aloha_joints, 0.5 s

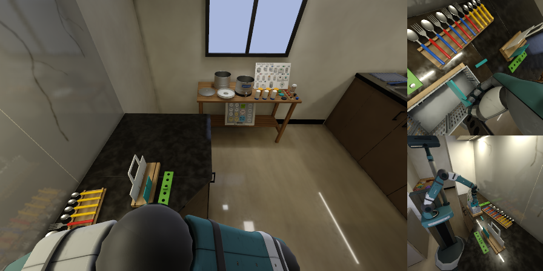R joints -89 34 94 59 88, 34 509 181, -60 -11 -79, 80 -6 -60, 3, tips 15 36 125, 24 55 125, 6 54 125. Torso joints 694. Base. Camera 22 165 820, 72 -7 -69, -10 -100 0
[-1.555, 0.600, 1.640, 1.029, 1.540, 0.03, 0.015, 0.036, 0.125, 0.024, 0.055, 0.125, 0.006, 0.054, 0.125, 0.694, 0.000, 0.000, 0.000]

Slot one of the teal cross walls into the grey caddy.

[-1.581, 0.634, 1.641, 0.995, 1.566, 0.00, 0.015, 0.044, 0.122, 0.024, 0.053, 0.125, 0.006, 0.052, 0.124, 0.694, 0.000, 0.000, 0.000]
